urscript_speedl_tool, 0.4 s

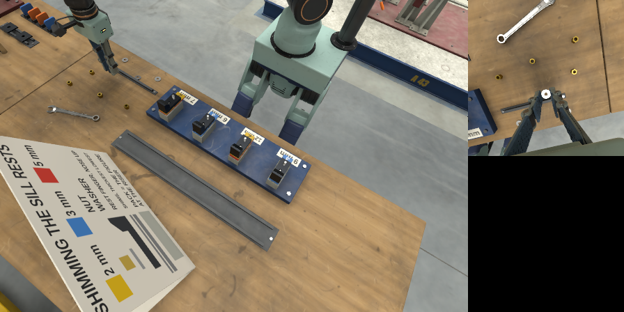R -362 625 646, -1 100 0, -84 -1 55, 21. Base. Camera 689, 7 88 47, 100 -8 0

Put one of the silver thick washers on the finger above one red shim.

speedl(in_tool([-0.015, -0.240, -0.073, 0.00, 0.00, 0.00]), a=5)
rq_move(222)
set_base([0.000, 0.000, 0.000])
